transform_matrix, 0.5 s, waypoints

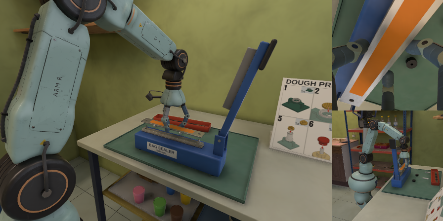R 380 -222 136, 0 1 -100, 94 -34 0, 52, tips 0 -35 147, 29 18 146, -28 17 146. Base. Camera -266 -315 423, 93 17 -33, 19 -98 1
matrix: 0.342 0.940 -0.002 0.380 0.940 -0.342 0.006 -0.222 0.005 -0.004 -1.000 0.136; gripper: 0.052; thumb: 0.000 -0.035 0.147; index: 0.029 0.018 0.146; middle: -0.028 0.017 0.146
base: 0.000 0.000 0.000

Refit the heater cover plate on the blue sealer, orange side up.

matrix: 0.342 0.940 -0.010 0.375 0.940 -0.342 0.008 -0.222 0.004 -0.012 -1.000 0.125; gripper: 0.038; thumb: 0.000 -0.028 0.145; index: 0.025 0.013 0.145; middle: -0.025 0.013 0.145
